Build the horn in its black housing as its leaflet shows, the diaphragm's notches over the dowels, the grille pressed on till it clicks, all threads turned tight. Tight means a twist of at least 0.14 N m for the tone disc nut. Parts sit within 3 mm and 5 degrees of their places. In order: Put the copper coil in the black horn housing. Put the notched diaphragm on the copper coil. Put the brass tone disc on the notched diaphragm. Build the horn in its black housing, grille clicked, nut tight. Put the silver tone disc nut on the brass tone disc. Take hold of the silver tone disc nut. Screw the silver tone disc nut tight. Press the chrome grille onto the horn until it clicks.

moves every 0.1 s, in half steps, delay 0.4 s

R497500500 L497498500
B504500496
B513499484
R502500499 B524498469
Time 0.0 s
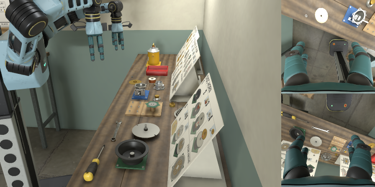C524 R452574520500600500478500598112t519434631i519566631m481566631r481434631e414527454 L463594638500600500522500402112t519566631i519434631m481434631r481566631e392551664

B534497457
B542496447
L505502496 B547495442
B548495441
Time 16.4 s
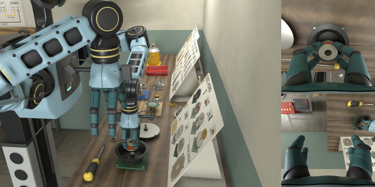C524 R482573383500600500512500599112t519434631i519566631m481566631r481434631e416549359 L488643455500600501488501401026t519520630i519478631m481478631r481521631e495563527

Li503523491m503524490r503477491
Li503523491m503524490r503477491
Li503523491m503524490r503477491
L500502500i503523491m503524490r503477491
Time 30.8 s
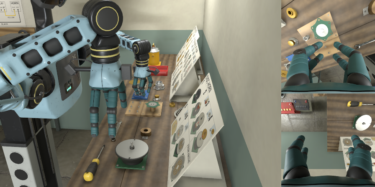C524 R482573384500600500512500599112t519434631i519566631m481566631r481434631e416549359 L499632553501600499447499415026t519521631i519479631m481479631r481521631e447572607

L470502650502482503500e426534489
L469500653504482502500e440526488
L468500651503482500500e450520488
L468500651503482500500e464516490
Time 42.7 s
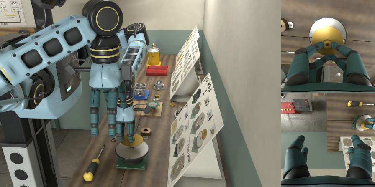C524 R482573383500600500512500599112t519434631i519566631m481566631r481434631e416549360 L484635455500600501493501400017t519515631i519482631m481500628r481513629e494559528

L498498504
L499498506
hold
hold
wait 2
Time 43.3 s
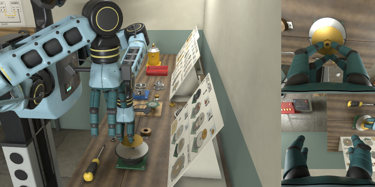C524 R482573383500600500512500599112t519434631i519566631m481566631r481434631e416549360 L484635455500600500493500400017t519515631i519482631m481500628r481513629e494559528

L497500502499500498500
L497502502496500498500
L497504502
L498508504
L498510504
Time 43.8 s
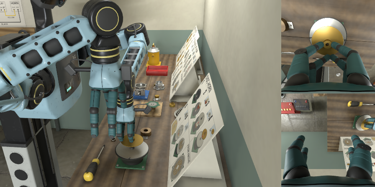C524 R482573383500600500512500599112t519434631i519566631m481566631r481434631e416549360 L484635455500600500493500400017t519515631i519482631m481500628r481513629e494559528

L498512504
L497512502
L497514502
L497514502
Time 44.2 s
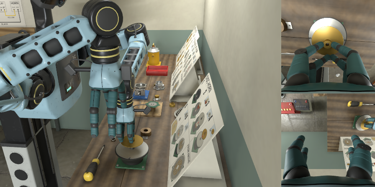C524 R482573383500600500512500599112t519434631i519566631m481566631r481434631e416549360 L484636455501600499493499400017t519515631i519482631m481500628r481513629e495559529

L500512503
L500512503
L500512503
L497512502
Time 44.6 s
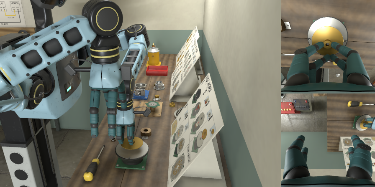C524 R482573383500600500512500599112t519434631i519566631m481566631r481434631e416549360 L484638455500600499493499400017t519515631i519482631m481500628r481513629e495560528

L497512502
L498510504
hold
hold
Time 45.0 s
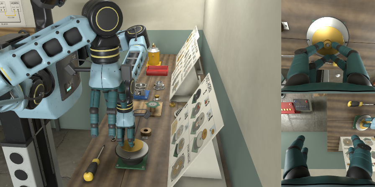C524 R482573383500600500512500599112t519434631i519566631m481566631r481434631e416549360 L484641455501600499492499400017t519515631i519482631m481500628r481513629e495561528

hold
hold
Lt500496499i500505499m500502500r500498500
L498500501t500501500i500499500m500499500r500501500
Lt500502500i500497500m500498500r500502500
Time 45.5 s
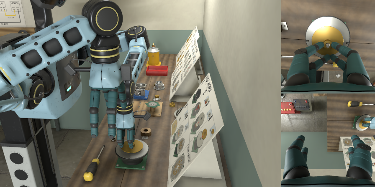C524 R482573383500600500512500599112t519434631i519566631m481566631r481434631e416549360 L484642455501600499493499400017t519515631i519482631m481499628r481513629e495562528

Lt500504500i500495500m500495500r500504500
Lt500511500i500489500m500481502r500511501
L500496503t500512499i500488500m500479502r500509501
L498486504t500510499i500488500m500482502r500507501
L498472504t500503500i500492500r500504501
L497454502t500499501i500502500m500495501r500503501
L498444501t500497501i500506501
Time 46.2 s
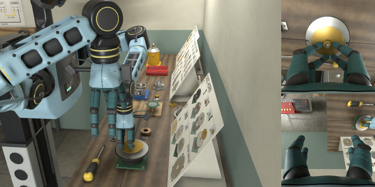C524 R482573383500600500512500599112t519434631i519566631m481566631r481434631e416549360 L484642455501600499493499400026t519520631i519478631m481493629r481517629e495562528

L498448501503500500500t500498500i500506500
L498460501i500504500m500499500
L498474501
L498486501501500502500
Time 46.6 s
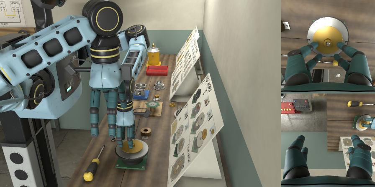C524 R482573383500600500512500599112t519434631i519566631m481566631r481434631e416549360 L484639456501600499493499400045t519528631i519467631m481476631r481524630e495560529

hold
hold
hold
Lm500499500r500501500
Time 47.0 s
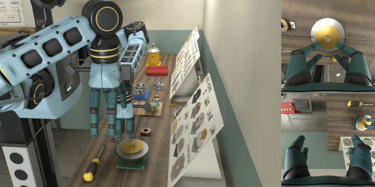C524 R482573383500600500512500599112t519434631i519566631m481566631r481434631e416549360 L484631455501600500493500400037t519526631i519473631m481475631r481525631e494557529

Lt500506502i500494502m500494502r500507502
Lt500519503i500482503m500481503r500519503
Lt500531502i500469502m500468502r500532502
Lt500532498i500467498m500467498r500533498
Li500476497m500476497r500524497
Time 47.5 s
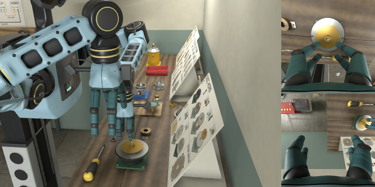C524 R482573383500600500512500599112t519434631i519566631m481566631r481434631e416549360 L484631455500600500493500400037t519526631i519474631m481474631r481526631e494557529

hold
hold
hold
L502496526500492500500t500495500i500505500m500505500r500495500
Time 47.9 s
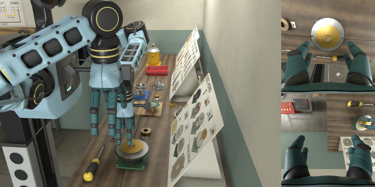C524 R482573383500600500512500599112t519434631i519566631m481566631r481434631e416549360 L484631455500600500493500400101t519560633i519443633m481443633r481558633e494557529

L508494552500484500500t500488500i500511500m500512500r500488500
L516490589500472500500t500488500i500511500e503478582
L522488617500464500500t500489499i500510499m500510499r500490499
L527486636500458500500t500489499i500510499m500510499r500490499
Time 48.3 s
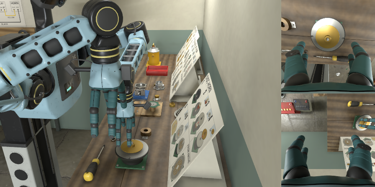C524 R482573383500600500512500599112t519434631i519566631m481566631r481434631e416549360 L484631455500600500493500400112t519565631i519435631m481434631r481565631e494557529

L526484644500454500500t500488493i500510498m500511498r500489497
L527484646503454500500t500486486i500511491m500511491r500488490
L526484647503454500500t500484483i500514485m500514485r500484484
L526484647503452500500t500488486i500516483m500516483r500485484
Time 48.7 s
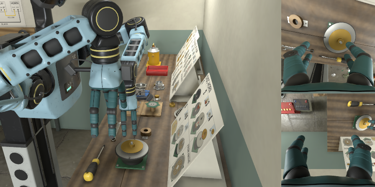C524 R482573383500600500512500599112t519434631i519566631m481566631r481434631e416549359 L487629469500600499508499400086t519550631i519448631m481448631r481552631e495554540

L527484649501452502500t500491491i500513487m500513487r500488488e426504636
L527486649501452502500t500492496i500510491m500509491r500491492
L526484647501454502500t500497498i500508495m500508495r500492495
L523484647503454500500t500497499i500508497m500508497r500493497
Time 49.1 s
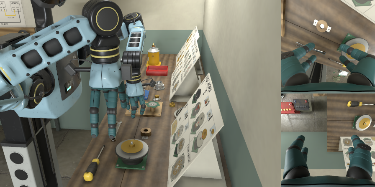C524 R482573383500600500512500599112t519434631i519566631m481566631r481434631e416549359 L492627492501600499532499405052t519531616i519463621m481463621r481535620e490553564

L521484648504454502500t500498499i500501500m500501500r500500499
L514486649504452502500t500494498i500502498m500503498r500498498
L505486650503452500500t500499500i500502499r500498499
L495486650503452500500t500499499i500506497m500506497r500494498
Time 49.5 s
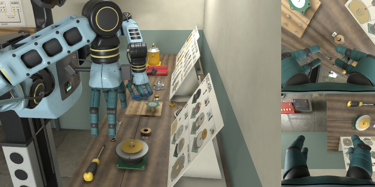C524 R482573384500600500512500599112t519434631i519566631m481566631r481434631e416549359 L497624515500600498556498417031t519523609i519476610m481476610r481524610e477555586

L485484651503452500500t500500501i500501500m500501500r500499500
L476484648504452502500t500497499i500503498m500503499r500498499
L467486647504452502500t500500501i500499501m500499501r500501501e383576519
L463486645504452502500e388578509
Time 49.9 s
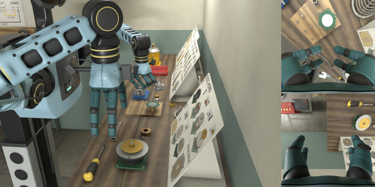C524 R482573384500600500512500599112t519434631i519566631m481566631r481434631e416549359 L499622539500600498575499434024t519519608i519479609m481480608r481521608e459563602

L459486643504454502500e398568498
L458486644502454503500e399544494
L455486644502452503500e407516491
L453486645502452503500e414492491
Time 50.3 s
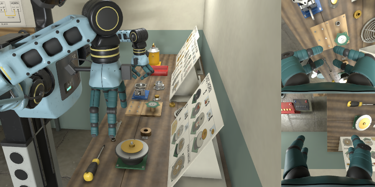C524 R482573384500600500512500599112t519434631i519566631m481566631r481434631e416549359 L496620562501600499590499456021t519518608i519481608m481482608r481519608e438575609

L455484644504454502500e424476490
L459484630504458502500e435464492
L466484613504464502500e449458494
L472488585503472500500e465464494
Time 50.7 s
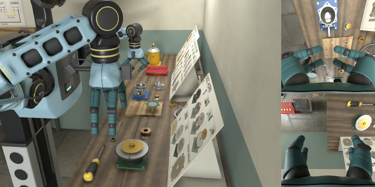C524 R482573384500600500512500599112t519434631i519566631m481566631r481434631e416549360 L490617585501600498598499481023t519519609i519481609m481481609r481520609e422584609

L481490560503480500500e479476496
L488494537e488488497
L493496518503494500500e494490499
Le497496500
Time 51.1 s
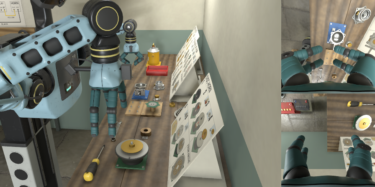C524 R482573384500600500512500599112t519434631i519566631m481566631r481434631e416549360 L484615605500600499600500503023t519519609i519481609m481481609r481520609e411580607

hold
hold
hold
hold
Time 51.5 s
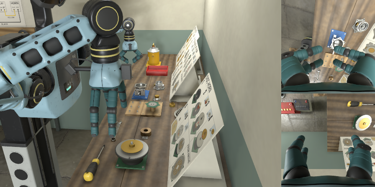C524 R482573384500600500512500599112t519434631i519566631m481566631r481434631e416549359 L482615611500600500600500510023t519519609i519481609m481481609r481520609e408577607

hold
L499500498
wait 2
B499504500
B496515500
L497500502 B492529500
B488541501
B486549501
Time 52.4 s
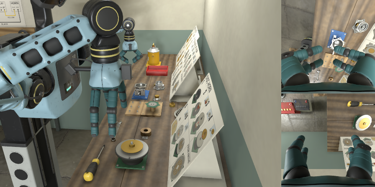C524 R482573384500600500512500599112t519434631i519566631m481566631r481434631e416549360 L482615611500600500600500510023t519519609i519481609m481481609r481520609e408577607

B485551501
B486547500
B489539500
B493526500
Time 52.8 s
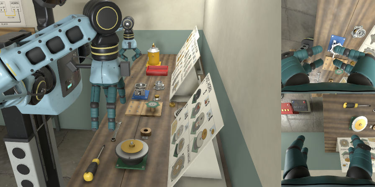C524 R480574394500600501512499599112t519434631i519566631m481566631r481434631e414549371 L481614621500600501599500510023t519519609i519481609m481481609r481520609e406577618

B497511500
hold
hold
hold
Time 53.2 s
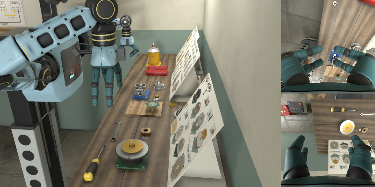C524 R477573418500600500512500599112t519434631i519566631m481566631r481434631e411549392 L477615644500600500599500510023t519519609i519481609m481481609r481520609e403577639

hold
hold
hold
hold
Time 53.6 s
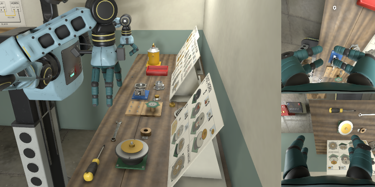C524 R476573419500600501512500599112t519434631i519566631m481566631r481434631e411549395 L476614645500600500599500510023t519519609i519481609m481481609r481520609e402577642

hold
L503506518500482500500e501484502
L509514544500462500500e508478504
L516528576500432500500e516482505
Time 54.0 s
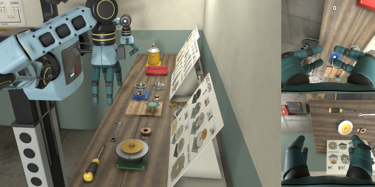C524 R476573420500600500512500599112t519434631i519566631m481566631r481434631e411549395 L476615647500600500599500510023t519519609i519481609m481481609r481520609e402577642

L522536600500410500500e529490508
L524548613502394499500e541494511
L525558617503386500500e549496510
L523574608503384500500e552502508
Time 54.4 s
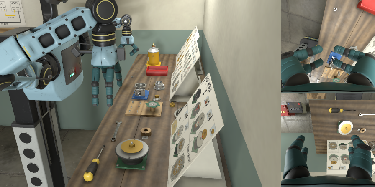C524 R476573419500600500512500599112t519434631i519566631m481566631r481434631e411549395 L477615649500600500598500518023t519519609i519481609m481481609r481520609e403575642

L521590595504382499500
L514608573504382499500
L508618549504384499500
L502614529504396499500
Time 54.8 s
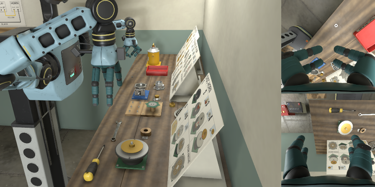C524 R476573419500600500512500599112t519434631i519566631m481566631r481434631e411549395 L481623665499600499576501565023t519519609i519481609m481481609r481520609e409573644

L498600514504410499500
L496576505503430498500
L496554501503450498500
L497532500502472499500
